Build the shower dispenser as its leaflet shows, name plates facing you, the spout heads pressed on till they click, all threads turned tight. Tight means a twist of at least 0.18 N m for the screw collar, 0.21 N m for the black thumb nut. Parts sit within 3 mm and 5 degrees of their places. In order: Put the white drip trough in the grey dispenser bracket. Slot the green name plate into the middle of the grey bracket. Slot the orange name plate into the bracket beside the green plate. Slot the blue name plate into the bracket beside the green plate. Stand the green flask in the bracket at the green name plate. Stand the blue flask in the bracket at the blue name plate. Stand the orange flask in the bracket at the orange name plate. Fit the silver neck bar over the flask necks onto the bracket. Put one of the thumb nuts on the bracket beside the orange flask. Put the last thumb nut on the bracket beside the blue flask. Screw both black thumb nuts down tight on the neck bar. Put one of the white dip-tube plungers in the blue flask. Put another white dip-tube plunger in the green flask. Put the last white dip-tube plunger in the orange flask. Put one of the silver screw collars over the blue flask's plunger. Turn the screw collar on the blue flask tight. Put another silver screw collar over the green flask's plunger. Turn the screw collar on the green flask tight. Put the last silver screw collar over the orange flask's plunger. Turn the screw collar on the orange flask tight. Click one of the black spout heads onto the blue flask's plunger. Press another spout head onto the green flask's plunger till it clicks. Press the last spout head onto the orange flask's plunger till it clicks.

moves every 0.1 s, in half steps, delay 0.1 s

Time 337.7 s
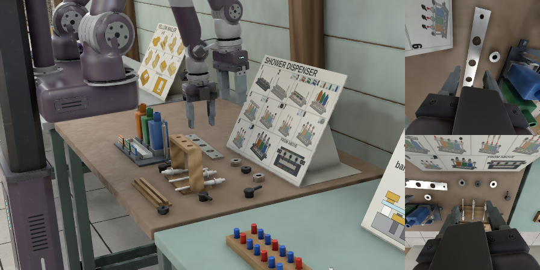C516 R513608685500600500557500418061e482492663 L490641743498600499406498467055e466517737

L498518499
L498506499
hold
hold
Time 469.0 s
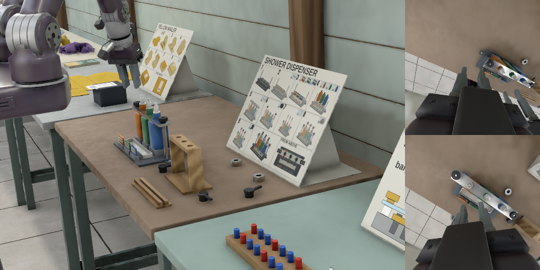C516 R439607749508598519592500462028e420494699 L431596790500600500565500424028e397485762

R495490488476500510500
R496492491483500508500
R503496488491498504520
R520502481496494501500
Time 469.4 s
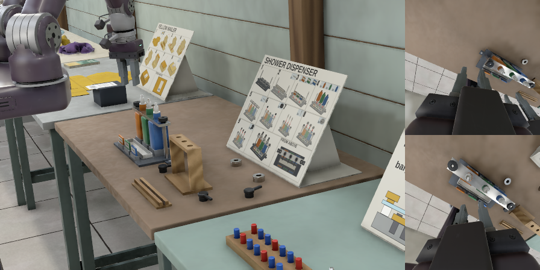C516 R438605747500600501593500462028e421497701 L431596791500600500565500424028e397485762

R540508469498490499500
R562512455500484500500
R578516443500480500500
R586516436500478500500
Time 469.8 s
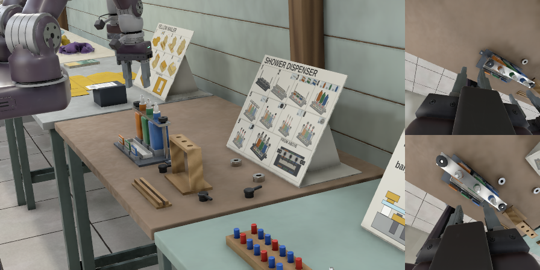C516 R449607740500600500596500471048e429497698 L431596791500600500565500424028e397485762

R586516435501478498500
R588516435501478498500
R588518435499478498500
R590518436499478498500
